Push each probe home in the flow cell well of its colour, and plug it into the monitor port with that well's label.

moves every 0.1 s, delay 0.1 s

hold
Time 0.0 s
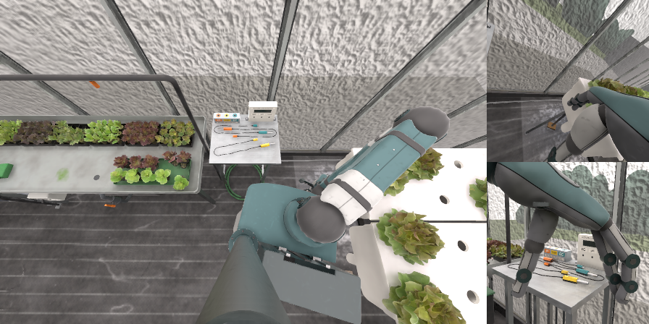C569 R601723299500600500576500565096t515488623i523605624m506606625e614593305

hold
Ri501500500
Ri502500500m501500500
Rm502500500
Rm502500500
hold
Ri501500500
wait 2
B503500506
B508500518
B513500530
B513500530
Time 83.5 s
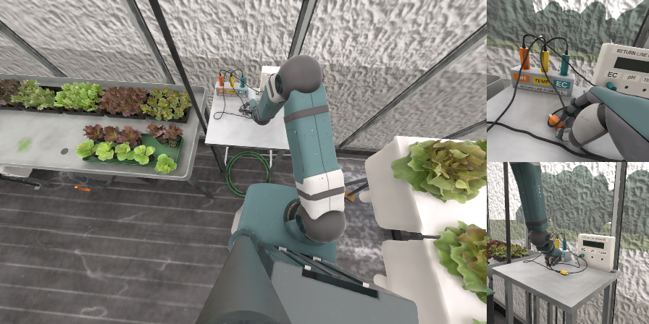C569 R505693398450584523534494594012t515534625i524559626m506561625e533573323

Rt500499499i500500499m500495500
Rt500499499m500495500
Rm500495500
Rm500495500
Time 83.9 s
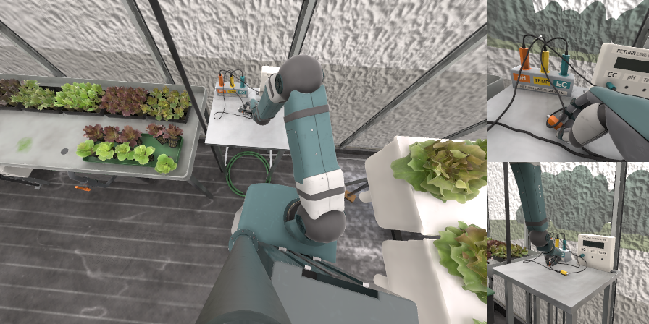C569 R505693398450584523534494594009t515533624i524559625m506555625e534573322

Rt500499500i500501500m500495500
Rm500495500
Rt500503499i499499500m500499499
Rt500507498i499498499m500499498
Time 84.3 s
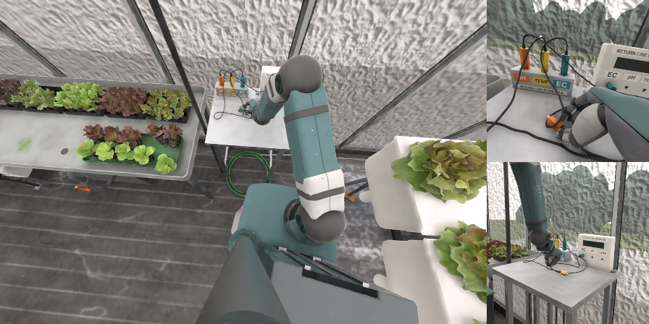C569 R505693398450584523534494594008t515532624i524560625m506550626e534573323

Rt500506499i499498500m500500499
R502500499500500499500i500499500m500498499
R505500498499499498500i500498500
R509500496499498496500t500504499m499496498
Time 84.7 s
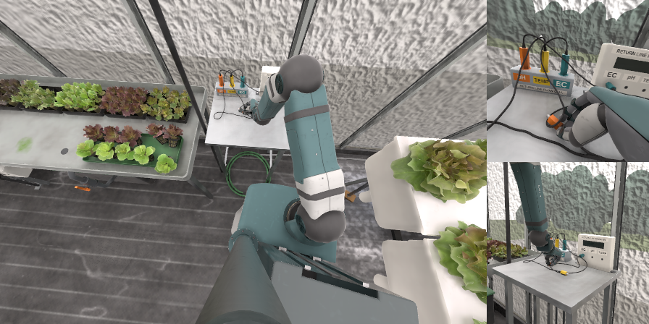C569 R505693398451584523533494594005t515535624i523558625m507552625e534572322

R513500494498497493500t500505499m499497499
R514500496497495491500
R513499500497493489500m500497499
R512500504496492489500t500505499i500498500
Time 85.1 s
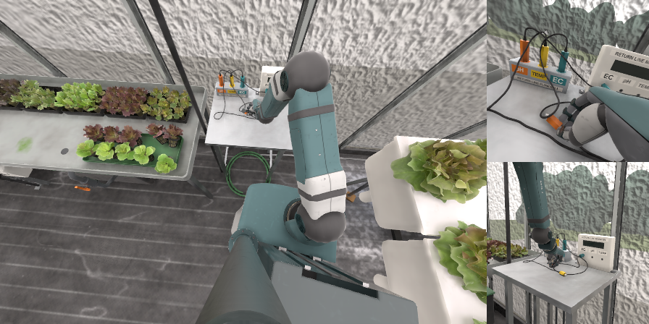C569 R511693396460590517527494596004t516536624i524558625m506551625e536570322

R512501505496492489500
R511501505497491489500
R511501505497490489500t499506498i499497499m500496498
R510501505497491490500
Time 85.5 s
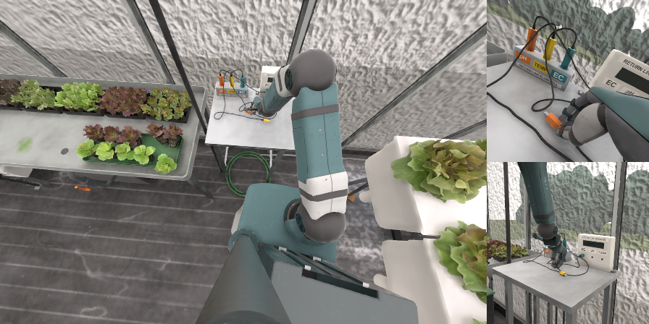C569 R516693398474596508513495599003t516536624i524558625m506550625e538569321

R509501505497492491500
R508502504498493493500
R506502503499494494500
R504502502499496496500
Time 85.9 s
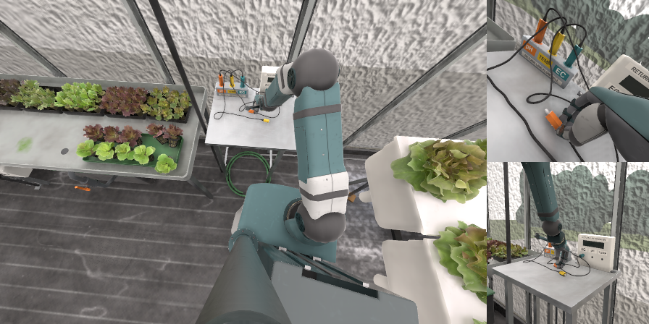C569 R520693399485599502501498600002t516537624i523557625m506549624e539569322

hold
hold
hold
Rt500502500i500499500
Rt500499500i500499500m500501500
